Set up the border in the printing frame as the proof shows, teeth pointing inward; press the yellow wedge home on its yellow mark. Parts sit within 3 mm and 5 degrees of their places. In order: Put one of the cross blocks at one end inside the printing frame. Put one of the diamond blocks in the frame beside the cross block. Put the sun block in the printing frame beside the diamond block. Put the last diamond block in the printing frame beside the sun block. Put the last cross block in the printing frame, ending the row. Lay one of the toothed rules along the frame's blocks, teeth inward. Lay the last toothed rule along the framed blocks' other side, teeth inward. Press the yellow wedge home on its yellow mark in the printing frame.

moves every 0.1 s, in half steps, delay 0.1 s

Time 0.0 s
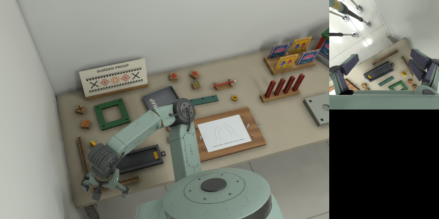C557 R456801361493600496403495524120e518772424

hold
B504498500
B515491500
B530483500
B542476500
B547474500
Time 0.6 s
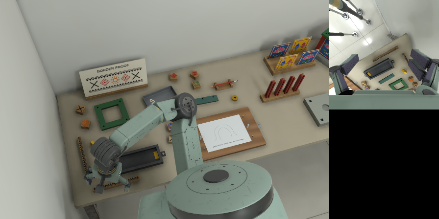C557 R458801370493600496403495524120e520772431

B545475500
B538478500
B525486500
hold
hold
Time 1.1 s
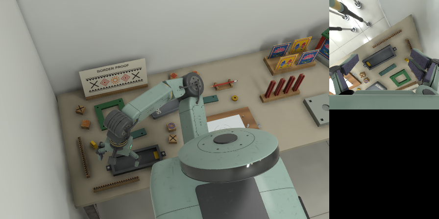C557 R465801391493600495403494524120e528772454

hold
hold
hold
hold
hold
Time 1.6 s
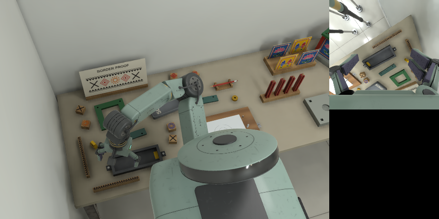C557 R464801390493600496403495524120e527772453

hold
R491500514501500503496e516488497
R481500532503500505487e531478496
R469500555506502508500e532488498
R457500572508502513482
R447500588513504519500
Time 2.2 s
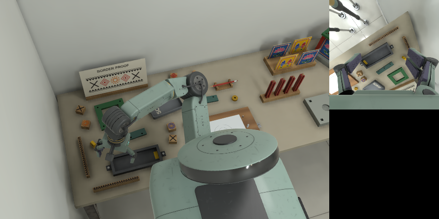C557 R461801396490599498403491524107e532770453

R443500595518504521482
R442500597522504522500
R443498595521504524484
R442498599522506522500
R442498597520506517482
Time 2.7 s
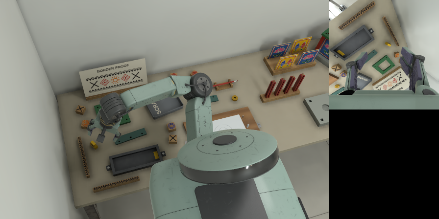C557 R448801418475596511407473525084e537774455

R440500596515504511500
R443502595508504507482
R443506595507504504500
R442512597507504504500e472514503
R443520595506504502500e467520504
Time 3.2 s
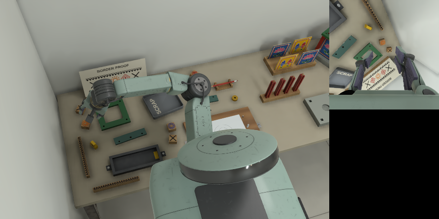C557 R432802445466591524412460525054e534776455

R444528593504504501500e463522502
R448540586499504496500e456522500
R450550580493504489500
R454566573485504480500
R462576563480504477500
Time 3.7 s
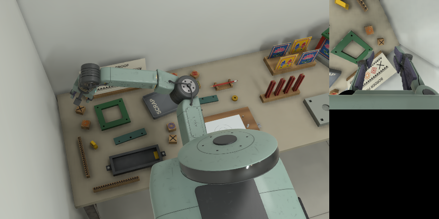C557 R418810469470592525411464528052e523781455

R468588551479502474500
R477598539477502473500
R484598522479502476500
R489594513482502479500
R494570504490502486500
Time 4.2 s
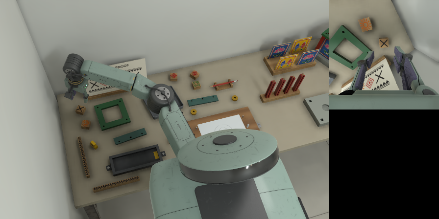C557 R411833481492600506407491535052e500789449

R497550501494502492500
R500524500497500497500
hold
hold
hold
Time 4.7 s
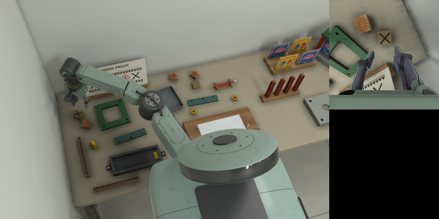C557 R410844482500600500407500535052e493794446

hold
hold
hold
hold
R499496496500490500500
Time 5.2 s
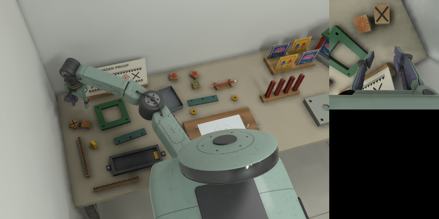C557 R410844482500600500407500536052e493794446

R497494489502476501500
R496494486502466501500
R497496484502464501500
R497496484502462501500
R497498484502460501500
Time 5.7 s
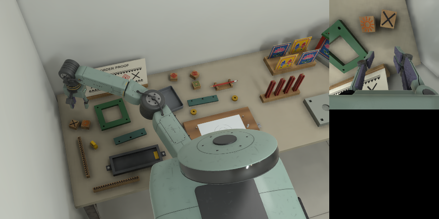C557 R410843479499600501401499515052e494793447

R496498486502460501500
R496500486500462500500
R497500484500460500500
R497500484500460500500
R496500486500460500500
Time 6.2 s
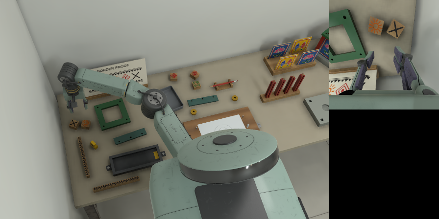C557 R409843476499600502401499484052e495793448

R498500487500462500500
R498500487500462500500
R498500487502462501500
R496500486502462501500
R496500486501462498500
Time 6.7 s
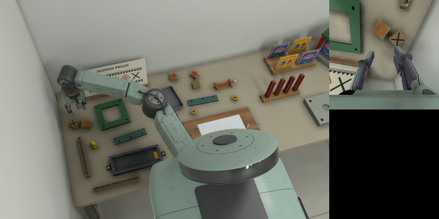C557 R408843472498600502415499447052e496793448

R496500486500460500500
R496500486501462503500
R498502487503462503500
R499502485503462503500
R497502484503460505500e510512508
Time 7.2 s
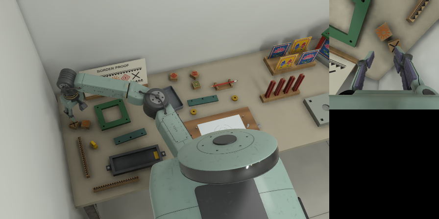C557 R407843468496600502439499421052e498793449

R495502484503462505500
R497504484503466503500
R498506487501472503500
R498504493502482501500
R499502497500494500500
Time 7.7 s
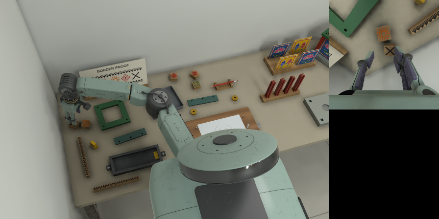C557 R407844464492600503467500405052e500795450

hold
hold
R499508491
R495516484
R494528479
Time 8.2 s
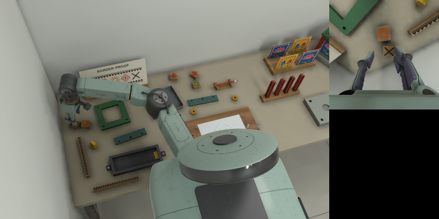C557 R406844463492600503470500405052e500796450

R495532484
R499530491
R499522496500498500460
R500512500500498500460
R500506500500500500460
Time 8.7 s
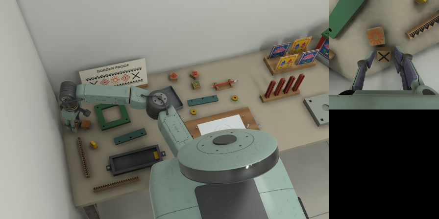C557 R405851460492600503470500405051e500799450

R499502502500500500460
R500500500500500500461
R500500500
hold
hold
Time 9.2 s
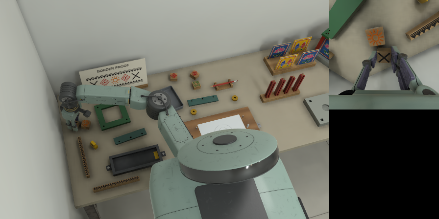C557 R405852460492600503471500404035e500799450

hold
R500484500
R500466500
R503446499503498503500
R509442492506496506500
R531446477512490515500
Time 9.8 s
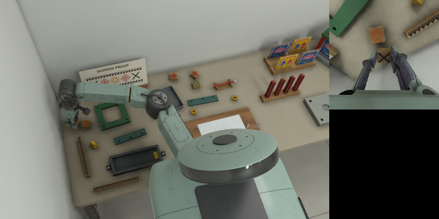C557 R405846459491600503471501404035e500796450

R553456461516486520500
R572472450522482522500e613496534
R578486444523482520500e609502526
R582496437518478515500e597508518
R587498434515476505500
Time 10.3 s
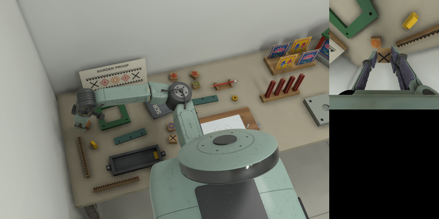C557 R419836450473595518482513403035e523793457

R592502434509476497500
R592502434505476491500
R592502432500474487500
R590502433496474482500
R587502434487476477500e532502498
